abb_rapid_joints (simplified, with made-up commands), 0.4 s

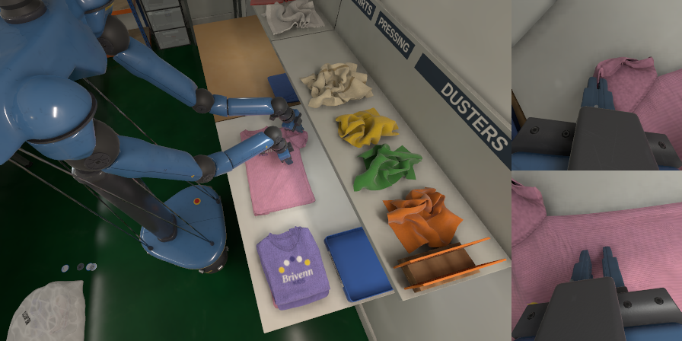R joints -24 28 59 -10 -67 26, 638 -5 19, 38 0 -92, 0 -100 0, 20. L joints -9 32 55 -6 -55 -33, 733 133 52, 54 0 -84, -59 -72 -38, 3. Torso joints 717. Base. Camera 380 -609 1002, 8 51 -86, 98 -21 -3
T_ROB_R: MoveAbsJ [-24.0,28.1,58.9,-9.8,-66.8,25.9], v10, fine, tool0;
T_ROB_R: g_MoveTo 19.7;
T_ROB_L: MoveAbsJ [-8.8,32.1,54.9,-5.9,-54.8,-33.5], v10, fine, tool0;
T_ROB_L: g_MoveTo 2.9;
Set_torso [716.7];
Set_base [0.0,0.0,0.0];

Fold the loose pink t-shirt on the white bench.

T_ROB_R: MoveAbsJ [-23.9,28.2,58.2,-9.7,-66.5,25.8], v10, fine, tool0;
T_ROB_R: g_MoveTo 19.8;
T_ROB_L: MoveAbsJ [-7.7,32.9,49.7,-7.4,-43.6,-33.1], v80, fine, tool0;
T_ROB_L: g_MoveTo 2.0;
Set_base [0.1,0.0,0.0];
